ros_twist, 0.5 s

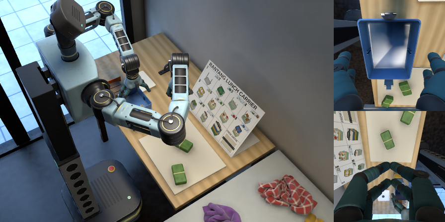R 408 -236 1148, 0 0 -100, -100 -1 0, 0, tips 19 -5 130, 19 8 130, -19 10 130, -19 -4 130. L 314 13 993, 0 0 -100, 100 1 0, 112, tips 19 75 125, 19 -75 126, -19 -75 125, -19 75 125. Base. Camera -182 -1055 2312, 34 53 -78, 84 -54 0

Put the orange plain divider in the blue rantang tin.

right_twist: {linear: {x: 0.000, y: 0.000, z: 0.000}, angular: {x: 0.00, y: 0.00, z: 0.00}}
right_gripper: {position: 0.001}
right_thumb: {thumb_x: 0.000, thumb_y: 0.000, thumb_z: 0.000}
right_index: {index_x: 0.000, index_y: 0.000, index_z: 0.000}
right_middle: {middle_x: 0.000, middle_y: 0.000, middle_z: 0.000}
right_ring: {ring_x: 0.000, ring_y: 0.000, ring_z: 0.000}
left_twist: {linear: {x: -0.017, y: 0.165, z: 0.059}, angular: {x: 0.00, y: 0.00, z: -0.79}}
left_gripper: {position: 0.092}
left_thumb: {thumb_x: 0.000, thumb_y: -0.041, thumb_z: 0.013}
left_index: {index_x: 0.000, index_y: 0.051, index_z: 0.011}
left_middle: {middle_x: 0.000, middle_y: 0.046, middle_z: 0.012}
left_ring: {ring_x: 0.000, ring_y: -0.048, ring_z: 0.011}
cmd_vel: {linear: {x: 0.000, y: 0.000}, angular: {z: 0.000}}
